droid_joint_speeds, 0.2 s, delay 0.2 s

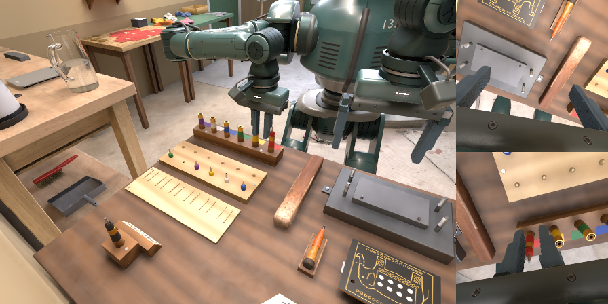R joints 92 53 -83 125 -84 96 85, 359 -185 110, -1 0 -100, -22 -98 0, 20. L joints 106 18 -89 82 -75 98 -114, 479 43 200, 0 0 -100, 0 -100 0, 110. Torso joints 307. Base. Camera 870 -54 455, -72 -32 -61, -37 93 -5

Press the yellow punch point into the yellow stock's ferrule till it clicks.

[-0.03, 0.18, -0.19, -0.56, -0.15, -0.17, -0.75, 0.82, -0.01, 0.00, 0.00, 0.00, 0.00, -0.01, 0.00, 0.00, 0.003, 0.000, 0.000, 0.00]
